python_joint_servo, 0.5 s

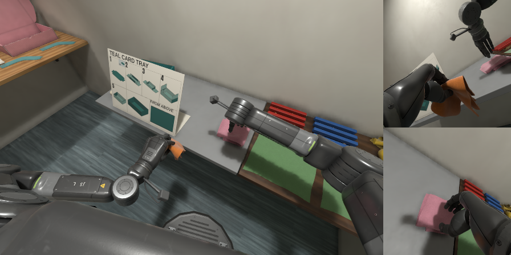R joints 62 20 -78 90 27 -89 93, 527 -59 883, 1 6 -100, 91 -41 -2, 40, tips 15 20 124, 21 75 126, 4 74 125, -13 75 122, -28 77 110. L joints 15 63 -75 135 -59 -64 101, 348 174 918, 69 -13 -71, -70 12 -71, 4, tips 15 -35 125, 21 -54 127, 3 -54 127, -13 -48 122, -28 -49 110. Torso joints 348. Base. Head 14 52. Camera 68 20 1432, 59 15 -79, 24 -97 0
right.servo_j([1.082, 0.346, -1.367, 1.576, 0.476, -1.554, 1.619])
right.gripper.move(0.040)
right.move_thumb(0.015, 0.020, 0.124)
right.move_index(0.021, 0.075, 0.126)
right.move_middle(0.004, 0.074, 0.125)
right.move_ring(-0.013, 0.075, 0.122)
right.move_little(-0.028, 0.077, 0.110)
left.servo_j([0.267, 1.091, -1.315, 2.357, -1.030, -1.118, 1.762])
left.gripper.move(0.004)
left.move_thumb(0.015, -0.035, 0.125)
left.move_index(0.021, -0.054, 0.127)
left.move_middle(0.003, -0.054, 0.127)
left.move_ring(-0.013, -0.048, 0.122)
left.move_little(-0.028, -0.049, 0.110)
torso.move(0.348)
base.move(0.000, 0.000, 0.000)
head.move(0.245, 0.909)

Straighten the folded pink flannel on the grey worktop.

right.servo_j([1.060, 0.227, -1.274, 1.401, 0.503, -1.702, 1.819])
right.gripper.move(0.042)
right.move_thumb(0.015, 0.018, 0.124)
right.move_middle(0.004, 0.075, 0.125)
right.move_ring(-0.013, 0.076, 0.122)
right.move_little(-0.028, 0.078, 0.110)
left.servo_j([0.226, 1.192, -1.309, 2.356, -1.089, -1.119, 1.880])
left.gripper.move(0.000)
left.move_thumb(0.020, -0.074, 0.106)
left.move_index(0.019, -0.031, 0.116)
left.move_middle(0.005, -0.041, 0.120)
left.move_ring(-0.013, -0.047, 0.121)
